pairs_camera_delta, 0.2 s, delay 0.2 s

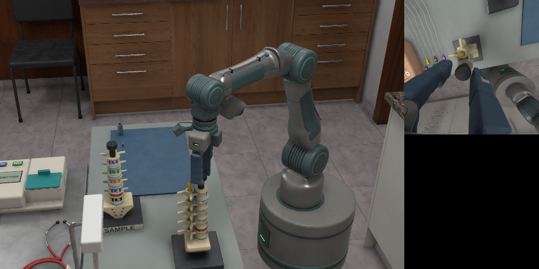R 5 103 1542, -1 85 52, 36 -49 80, 41. Base. Camera 2044, 0 -85 -53

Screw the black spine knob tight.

position x=-13 y=+3 z=+0 rotation rx=+0.9 ry=-35.1 rz=-21.6 | base forward=+0 left=+0 turn_left=+0.0
